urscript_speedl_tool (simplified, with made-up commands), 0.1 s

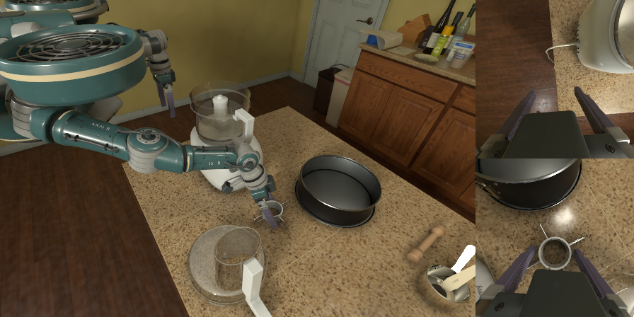R 112 611 464, 39 92 0, 0 0 -100, 80. L -246 464 803, 0 100 0, 55 0 -84, 80. Camera 629, 1 66 75, 100 -1 0

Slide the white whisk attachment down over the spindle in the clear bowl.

right: speedl(in_tool([0.000, 0.000, 0.000, 0.00, 0.00, 0.00]), a=5)
right: rq_move(128)
left: speedl(in_tool([0.000, 0.000, 0.000, 0.00, 0.00, 0.00]), a=5)
left: rq_move(0)
